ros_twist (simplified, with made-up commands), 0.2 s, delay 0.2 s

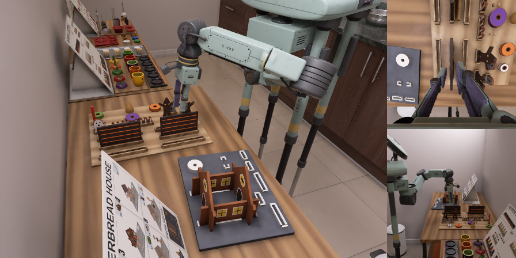R 585 -52 140, 13 -4 -99, -35 -94 0, 21. Base. Camera 1080 579 618, -53 -61 -59, -77 64 3

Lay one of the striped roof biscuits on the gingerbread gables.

twist: {linear: {x: 0.000, y: 0.000, z: 0.000}, angular: {x: 0.00, y: 0.00, z: 0.00}}
gripper: {position: 0.021}
cmd_vel: {linear: {x: 0.000, y: 0.000}, angular: {z: 0.00}}
